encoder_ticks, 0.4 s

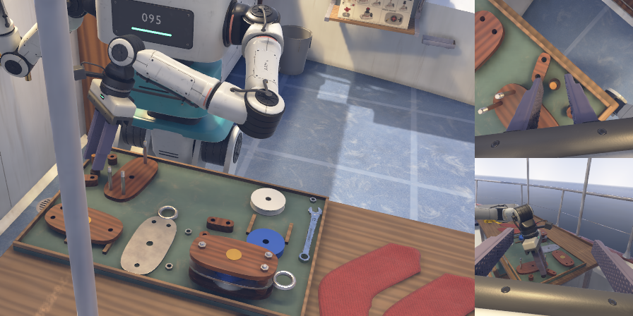R joints -4 40 80 138 -45 89 -6, 252 -279 332, 60 80 -7, 79 -60 -7, 128. L joints 78 17 -75 115 -112 93 53, 406 -32 56, 26 -22 -94, -65 -76 0, 36. Torso joints 298. Base. Camera 1278 471 770, -80 -17 -58, -26 96 8
2004,2504,2953,3614,1536,3059,1985,128,2935,2247,1194,3357,773,3108,2646,36,298,0,0,2048

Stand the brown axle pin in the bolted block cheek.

2004,2504,2953,3614,1536,3059,1985,128,2935,2249,1194,3359,773,3108,2645,11,298,0,0,2048
